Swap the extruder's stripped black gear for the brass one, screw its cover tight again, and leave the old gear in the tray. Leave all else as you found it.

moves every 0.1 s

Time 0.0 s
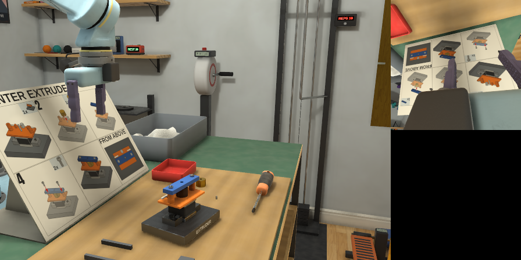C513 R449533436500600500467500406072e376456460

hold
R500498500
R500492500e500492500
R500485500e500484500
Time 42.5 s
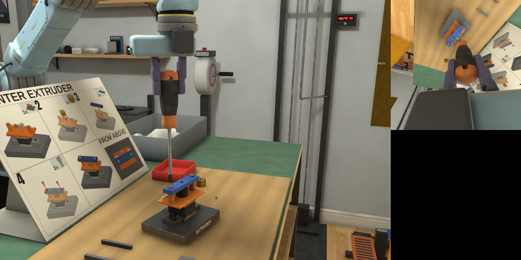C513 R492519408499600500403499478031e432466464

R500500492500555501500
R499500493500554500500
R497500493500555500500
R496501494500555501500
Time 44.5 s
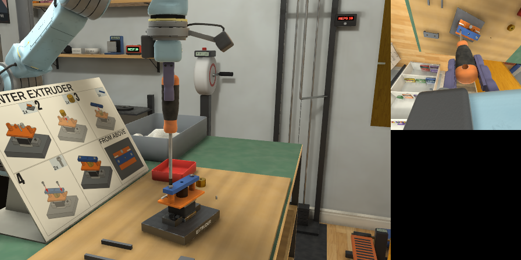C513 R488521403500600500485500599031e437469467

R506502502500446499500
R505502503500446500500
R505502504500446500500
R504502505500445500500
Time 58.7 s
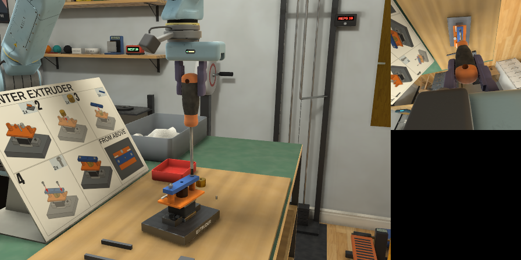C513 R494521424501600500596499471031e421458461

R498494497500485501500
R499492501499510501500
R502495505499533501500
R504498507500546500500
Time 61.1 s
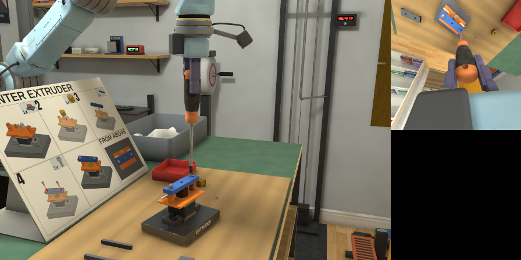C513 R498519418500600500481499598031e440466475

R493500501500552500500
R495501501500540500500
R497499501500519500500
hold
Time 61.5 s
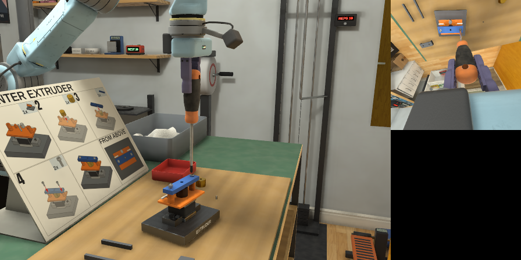C513 R495519419500600500536500593031e441464479

R500500500500501500500
hold
hold
R501504500
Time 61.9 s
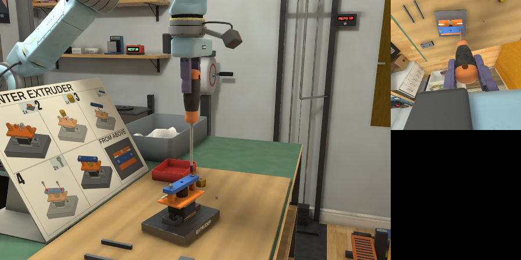C513 R495519419500600500537500593031e441464479

R502508500500496500500
R504507500500477500500
R506503499500457500500
R507502500500448500500
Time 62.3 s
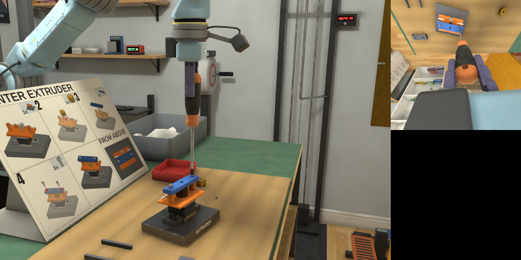C513 R497521419500600500504500600031e441465477

R507502501500447500500
R506502503500446500500
R505502503500446500500
R504502504500444500500
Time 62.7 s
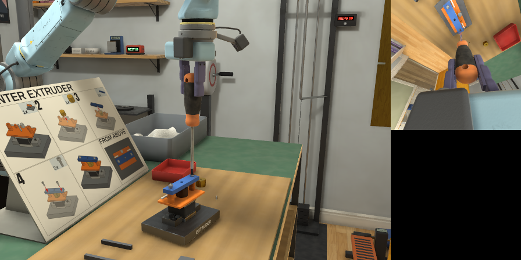C513 R500521420500600500430500571031e439466473

R503502505500444500500
R502502506500443500500
R501502507500444500500e492495494
R499502507499444500500e491493495
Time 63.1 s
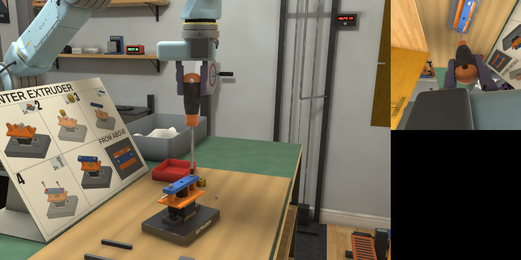C513 R501521422500600501400500505031e436464471

R497502507500444500500e490493496
R496502506500444500500
R495502505500444500500
R493502504500445500500
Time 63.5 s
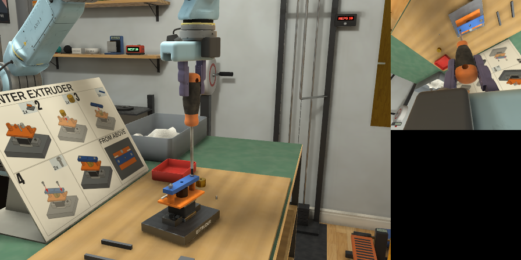C513 R500521426500600500431500427031e432461469

R492502503500445500500
R492502501500447500500
R492502500500446500500
R492501498500447500500
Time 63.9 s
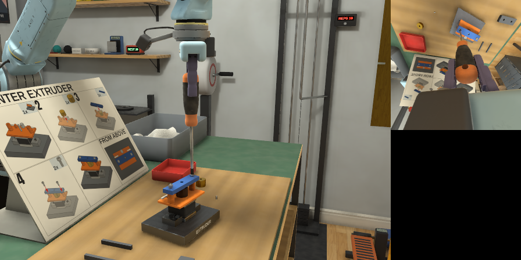C513 R497521427500600500517500402031e427458467

R492501497500447500500
R493501496500448500500
R494501495500450500500
R495501494500451500500
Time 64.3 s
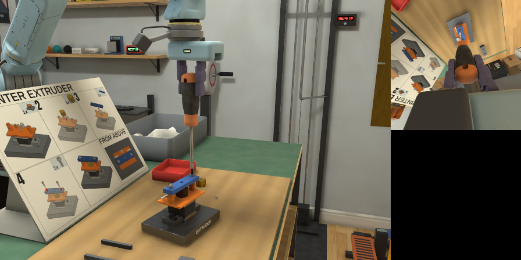C513 R494521425501600500583499444031e422458463

R496500493500455500500
R497497496500473501500
R499493499500494501500
R500493503500520501500e501499503
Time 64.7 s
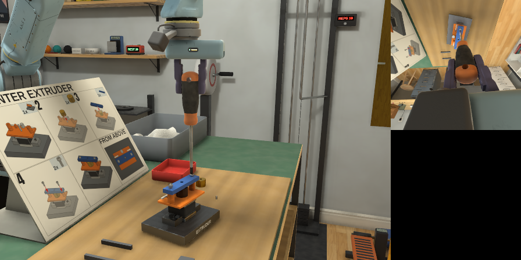C513 R493520423500600500598500482031e421458461

R503497506500539501500e503498506
R504499506500547500500
R505499506499550500500
R506500504500551501500
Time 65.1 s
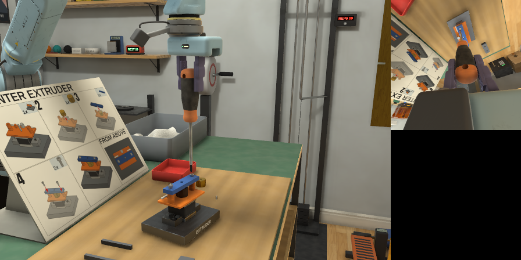C513 R494519425500600500573500431031e423457464

R508500503500552501500
R508500502500553500500
R507500501500553500500
R507500499500553501500
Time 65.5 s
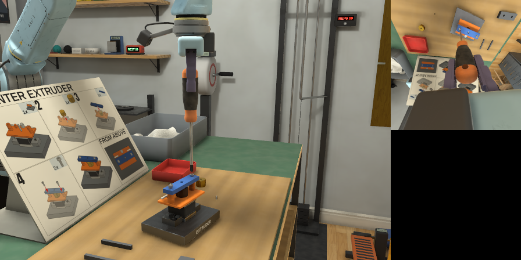C513 R498519427500600500490500400031e428458468

R507500497500553501500
R507500496500555500500
R506500495500555500500
R504500494500555501500
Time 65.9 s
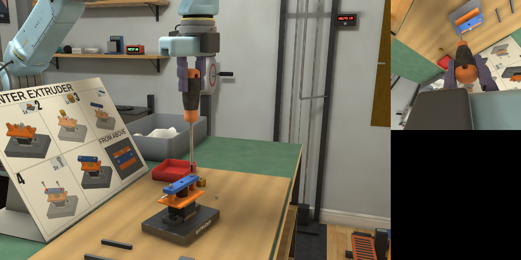C513 R501519425500600500420500440031e433462471

R503500493500556501500
R502500492500555500500
R499501492500555500500
R497500493500555501500
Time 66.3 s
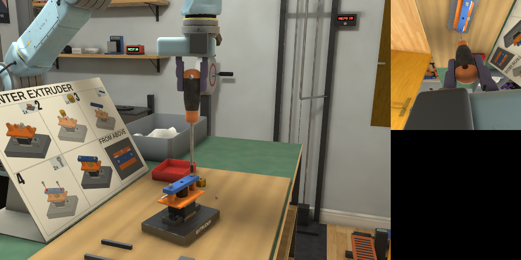C513 R501519421500600500402500521031e437465472

R496499494500555501500
R496500494500554500500
R494501495500552500500e500499502
R493500497500553500500
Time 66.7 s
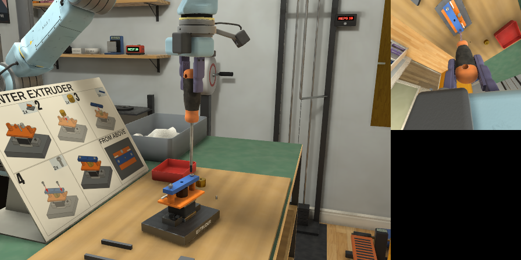C513 R499519419499600500450499587031e439466473

R493499498500552500500
R493500500500553500500
R493500501500551500500
R495500501501532500500
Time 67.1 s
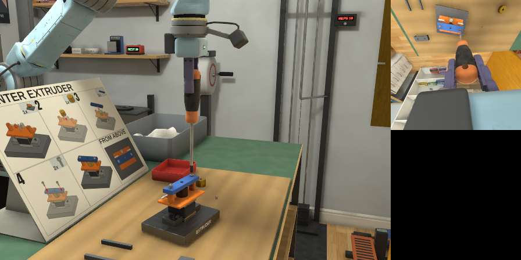C513 R496519419500600500527500596031e440464477

R498499501500512500500
hold
R500499500500500500500
hold
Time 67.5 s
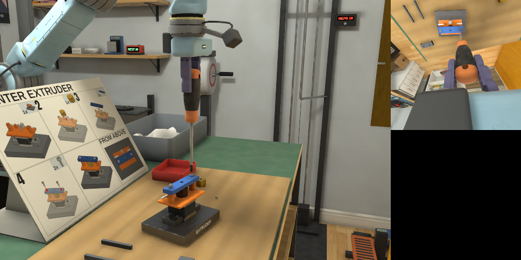C513 R496519419500600500537500593031e440464478

R500501500
R501504501
R502508500500497500500
R504507499500480500500
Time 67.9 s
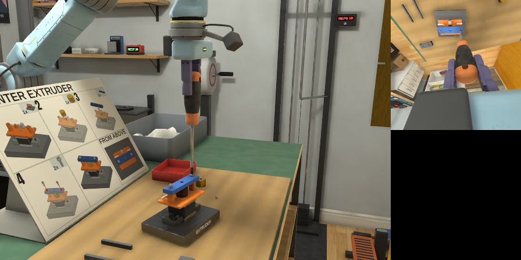C513 R496521419500600500535500594031e440464478

R506503499500459500500
R507502500500449500500
R506502501500446500500
R506502502500446500500
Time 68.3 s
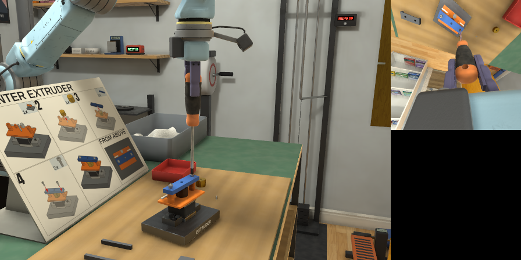C513 R499521419500600500466500594031e439466474

R505502503500447500500
R504502504500447500500
R503502505500446500500
R502502506500444500500
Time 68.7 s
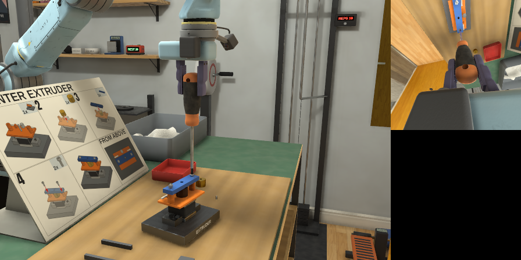C513 R501521421500600501408500540031e438466472

R501502507500443500500
R499502507499444500500
R498502507499445500500
R496502507500443500500
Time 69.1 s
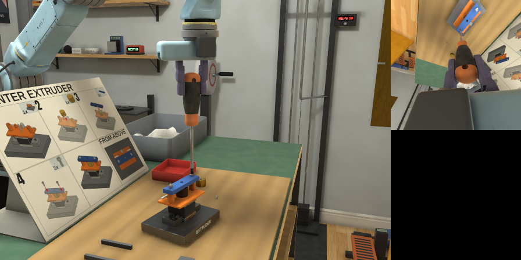C513 R501521424500600500410500457031e434463471

R495502505500443500500
R494502505500443500500
R493502503500445500500e486493493
R492502502500446500500e486494490
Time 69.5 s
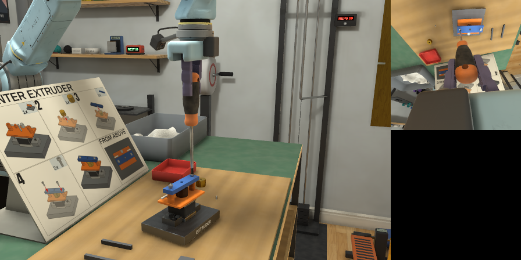C513 R499521427500600500472500404031e429459468

R491502500500446500500
R491502499500447500500
R492501497500447500500
R493501496500448500500
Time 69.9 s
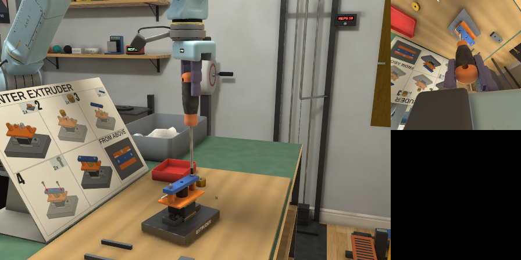C513 R495521426501600500552500415031e424457464

R494501495500450501500
R495501494500450501500
R496501493500453500500
R496497495500469500500
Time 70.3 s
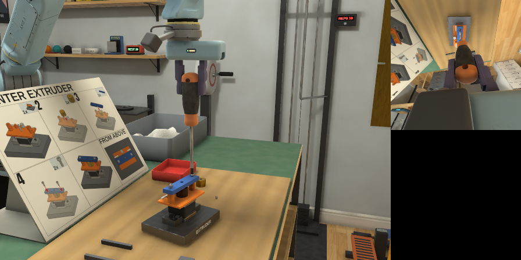C513 R494521424501600500596499474031e420458460

R498493498
R500493502500515502500
R503497506500536501500
R504499506500546500500
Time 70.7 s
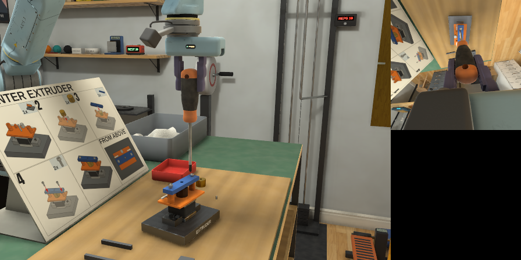C513 R494519424500600500590500457031e421458462

R504499506500549500500
R506500505500551501500e507500507
R507500503500551501500e509502507
R507500502500553501500e511503509
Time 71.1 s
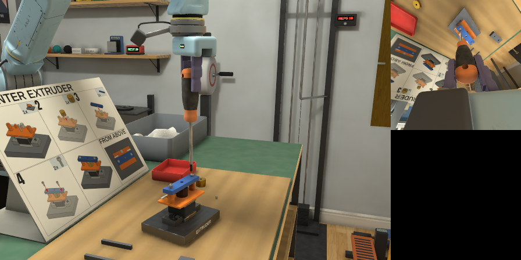C513 R496519426500600500536500407031e425457465

R508500501499553501500e511505508
R508500499499553500500e512505507
R507500497500554500500
R507500497500555500500
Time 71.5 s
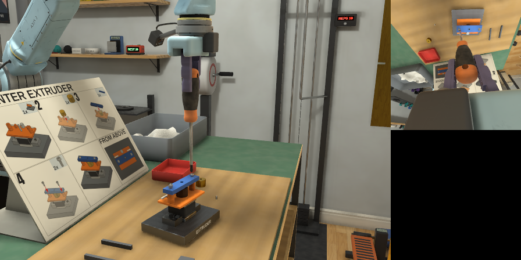C513 R499519426500600500455500410031e430460469

R506500495500555501500
R505500494500556501500
R503500493500555500500
R501500492500556500500
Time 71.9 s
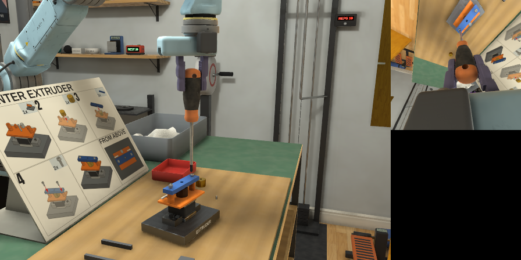C513 R501519423499600500403499474031e435463471

R500500492501556500500
R499501492500556500500
R496500493500556501500
R495500495500554501500
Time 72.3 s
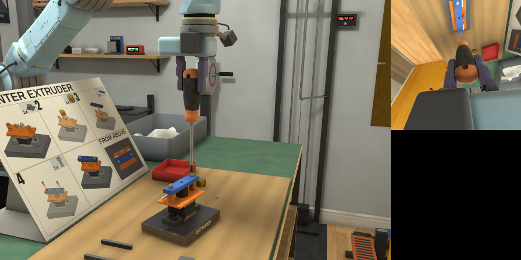C513 R500519420499600500417499556031e438466472

R495500495500553500500
R493500497500553500500
R492500498500553500500
R493500499500553501500
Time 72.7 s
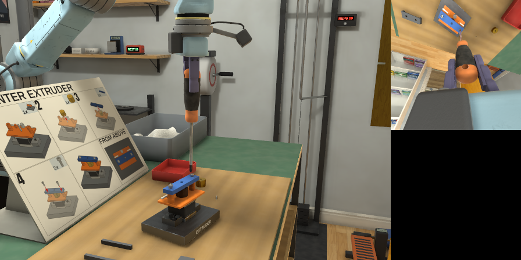C513 R498519419500600500484500599031e439465475

R493500501500552501500
R494500501500536500500e499495506
R498499501500514499500
hold
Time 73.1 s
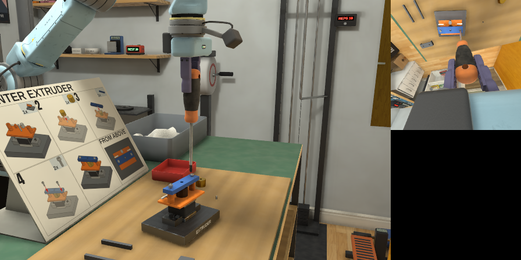C513 R495519419500600500537499593031e440464478

R500500500500500500500
hold
R500502500
R502507500
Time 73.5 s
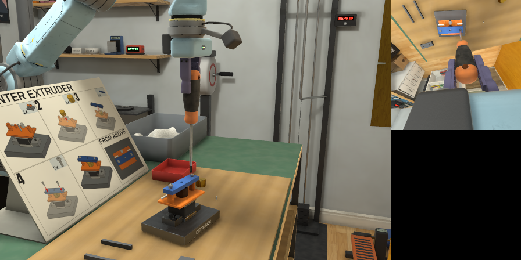C513 R495520419500600500537500593031e440464478

R504507500500484500500
R506504499500462500500
R507502500500450500500
R507502501500447500500
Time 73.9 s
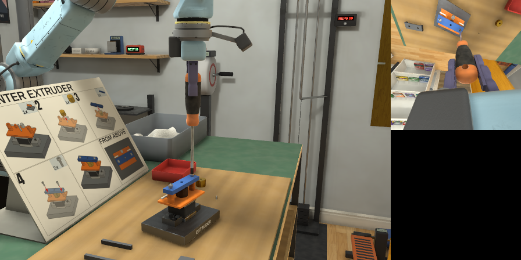C513 R498521419500600500491500600031e439465475

R506502502500446500500
R505502503500446500500
R505502504500445500500
R504502505500445500500
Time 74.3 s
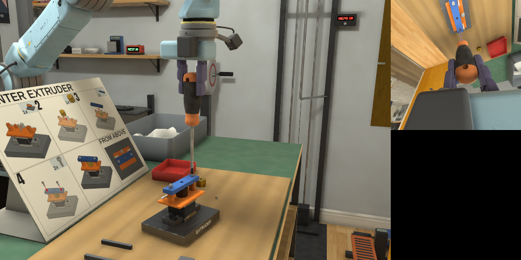C513 R501521420500600500420500560031e438466472

R503502506500445500500
R501502507500444500500
R499502507500445500500
R498502507500444500500
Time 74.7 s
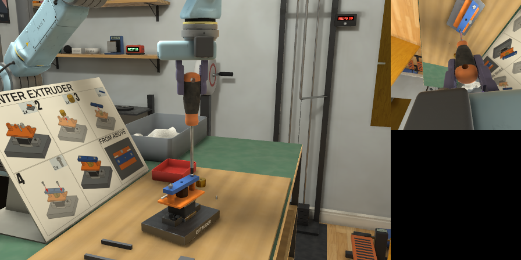C513 R501521424500600500405500470031e435464471

R497502507500444500500
R495502506499444500500
R493502505500444500500
R493502503500445500500
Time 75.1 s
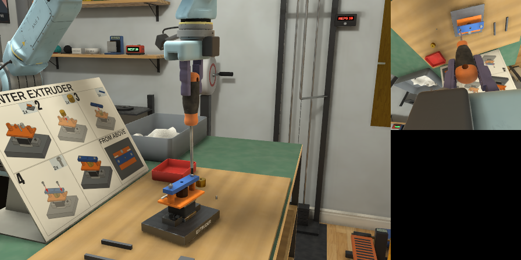C513 R499521426500600500460500408031e431460469

R492502502500446500500e487494491
R492502501500447500500e486495490
R492502499500446500500e488497490
R492502497500447500500e489499490
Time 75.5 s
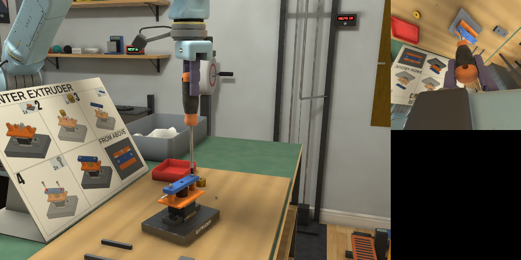C513 R496521427500600500540500408031e425458465

R493501496500448500500e490500489
R494501495500450500500
R495501494500451501500
R495501494500452500500
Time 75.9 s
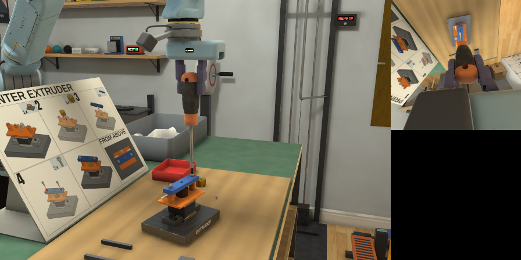C513 R494521424501600500593499462031e421458461

R496498495500464500500
R498494497500485501500
R500493501500510502500
R502496505500533501500
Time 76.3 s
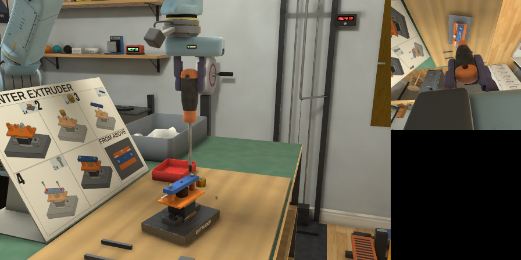C513 R493519424500600500595500469031e420458460

R504498506500545500500
R505499506500549500500
R506500505500550500500
R506500504500551501500
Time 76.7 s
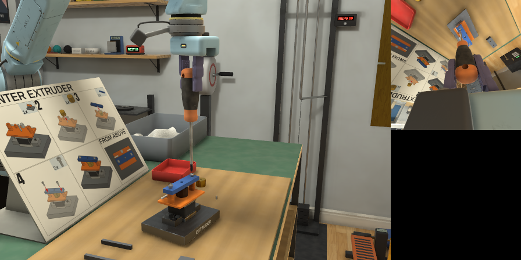C513 R495519426500600500549500413031e423457465

R507500503500553501500
R508500501500553501500
R508500499500552500500e510506504
R507500498500554500500
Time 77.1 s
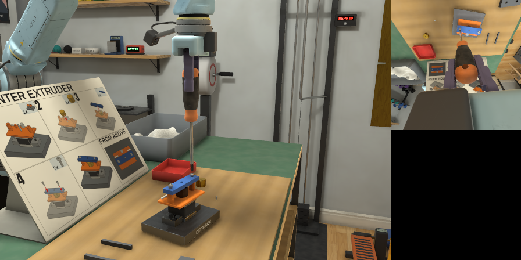C513 R499519426500600500469500405031e428459468

R506500497500554501500
R506500496500554501500
R505500494500555501500
R504500493500556501500
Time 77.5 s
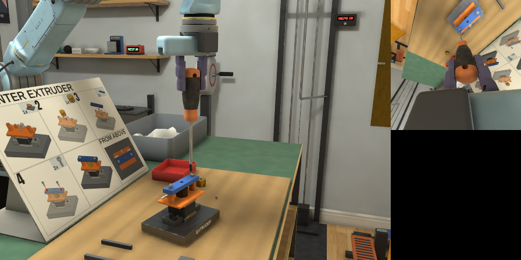C513 R501519424499600500408499461031e434462470

R502500492500555500500
R500501492500554500500
R498500492500555501500
R497500493500556501500
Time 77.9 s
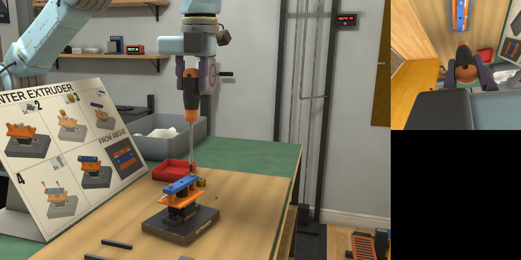C513 R501519421499600500410499543031e437466471

R496500494500555500500
R494500495500553500500
R493500496500553501500
R493500498500553501500
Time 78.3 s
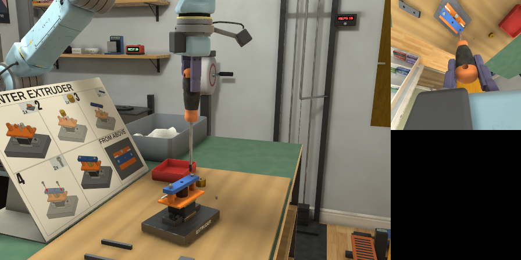C513 R498519419499600501470499595031e439466473

R493500500500552500500e500494507
R492500501500553500500
R494499501500541500500
R498499501500520500500
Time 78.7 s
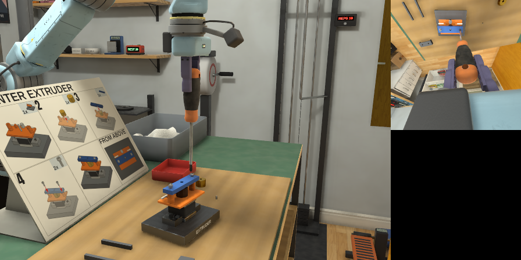C513 R496519419500600501535500594031e439464477

R499500500
hold
hold
R501504500
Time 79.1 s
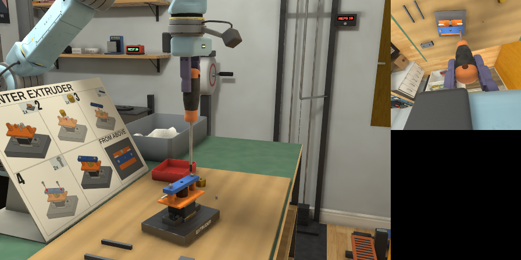C513 R495519419500600501537499593031e439463477

R502508500500496500500
R505507500500478500500
R506503499500458500500
R507502500500449500500
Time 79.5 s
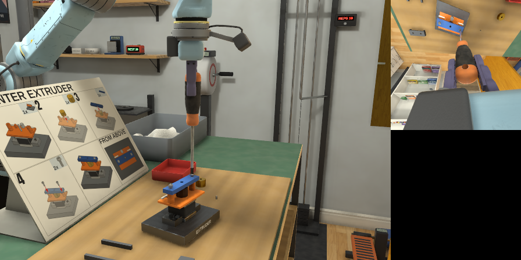C513 R498521419500600500495500600031e439465475

R506502501500447500500
R506502502500446500500
R505502503501447500500
R504502504500446500500
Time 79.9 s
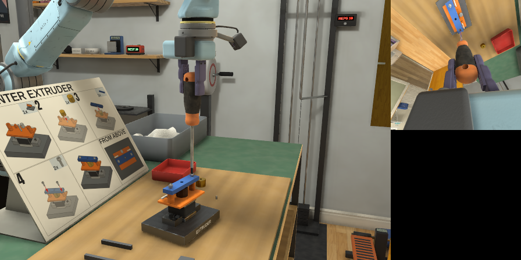C513 R500521420500600501424500564031e438466472

R503502506500445500500
R502502506500444500500
R501502507500445500500
R499502507499444500500
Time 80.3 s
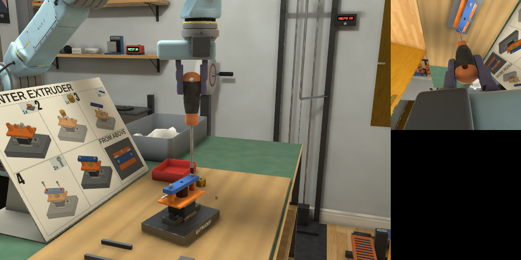C513 R501521423500600501400500495031e436464470

R497502507499444500500
R496502506500444500500
R495502505500445500500
R494502504500444500500
